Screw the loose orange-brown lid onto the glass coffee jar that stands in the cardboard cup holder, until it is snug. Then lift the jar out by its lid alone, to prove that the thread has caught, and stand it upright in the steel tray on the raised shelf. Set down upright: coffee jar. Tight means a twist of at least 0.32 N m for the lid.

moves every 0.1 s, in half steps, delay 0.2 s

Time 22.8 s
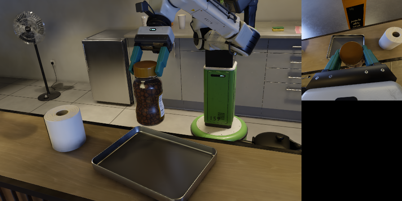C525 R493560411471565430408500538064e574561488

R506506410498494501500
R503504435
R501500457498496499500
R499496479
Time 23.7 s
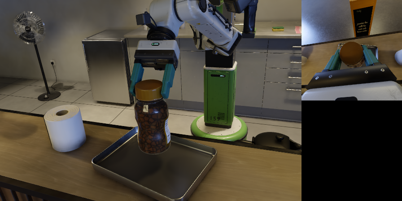C525 R495562389474564428406500534064e561559487

R499494502
hold
R499494502
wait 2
R499498502
R499502502
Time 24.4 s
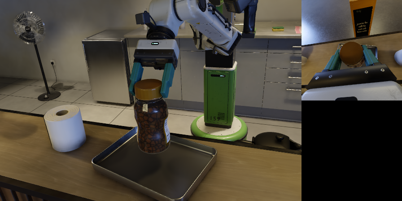C525 R495562389474564428406500534064e561558487

R501508502
R501508502
R502508501
R499508502
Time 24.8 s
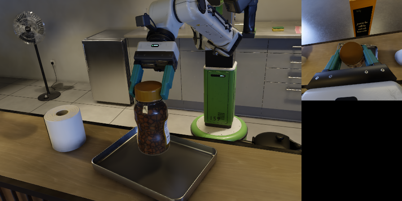C525 R495564389474564428406500534064e562560487

R499508502e506502500
R499508502e506502500
R502508501e506504500
R502510501
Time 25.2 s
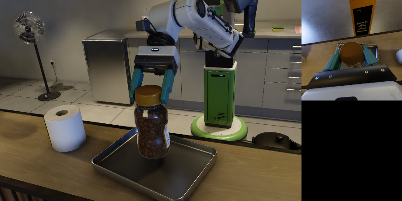C525 R495566390474564428406500534064e562561487

R502506501
R499506502
R499508502
R499508502
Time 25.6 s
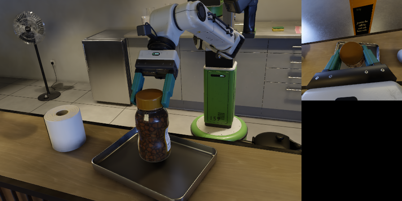C525 R495569389474564428406500534064e563562487

R502506501
R501508502
R499508502
R499508502
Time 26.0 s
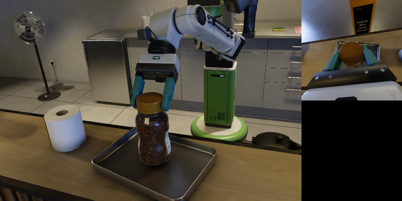C525 R495571389474564428406500534064e564564486

R499510502
R500496500
hold
hold
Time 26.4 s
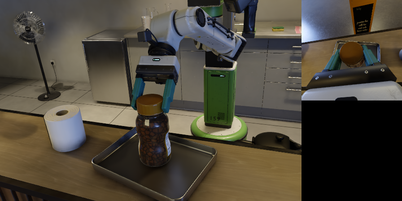C525 R495571390474564428406500534064e564564486

hold
hold
hold
R499498502500500500525
R499500502
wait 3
R502500501
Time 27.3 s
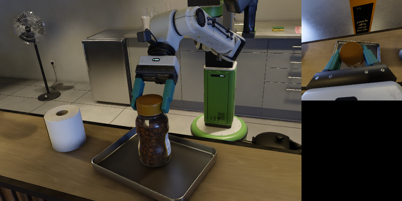C525 R495571389474564428406500534067e564564486

hold
hold
hold
hold
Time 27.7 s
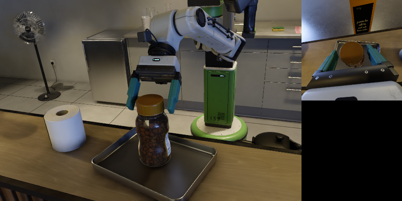C525 R495572389474564428406500534089e564564486

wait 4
R499498502
R505488514
R511476528
R517460544
R520450557
R524444563
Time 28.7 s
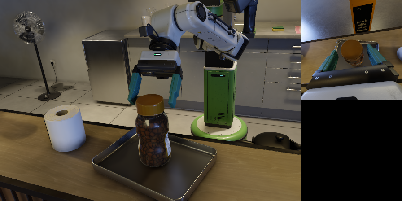C525 R497567395474564428406500534089e569563487

R524446563
R519456551
R512468539
R507482521
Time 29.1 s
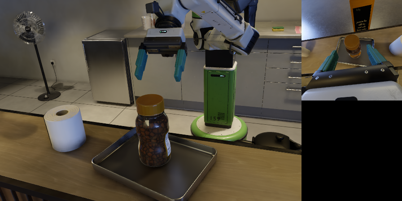C525 R501556407474564428406500534089e577559488

hold
hold
hold
hold
hold
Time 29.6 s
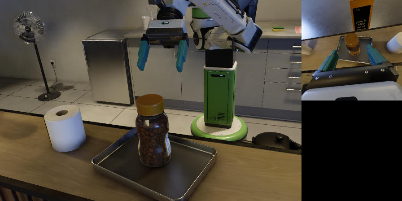C525 R502554410474564428406500534089e579558489

R502500501
hold
hold
hold
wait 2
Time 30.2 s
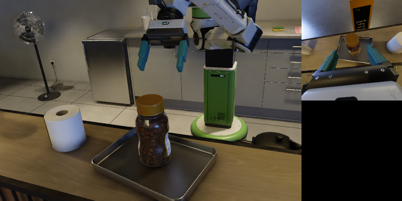C525 R502554410474564428406500534089e579558489

hold
hold
hold
hold
